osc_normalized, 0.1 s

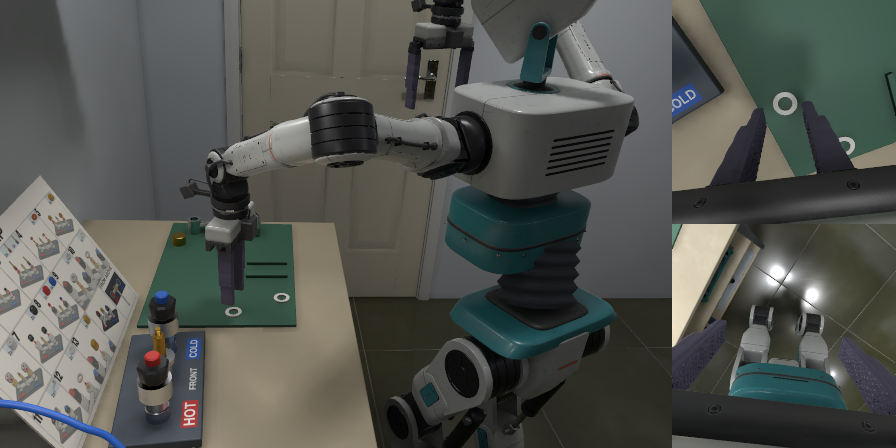R 302 40 361, 0 0 -100, 0 -100 0, 128. L 198 572 61, 0 0 -100, 74 -67 0, 42. Base. Camera -692 910 685, 76 -48 -45, -51 -86 6

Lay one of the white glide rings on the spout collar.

[0.000, 0.000, 0.000, 0.000, 0.000, 0.000, -1.00, 0.001, -0.003, -0.006, 0.001, 0.003, 0.004, 0.34, 0.000, 0.000, 0.000]
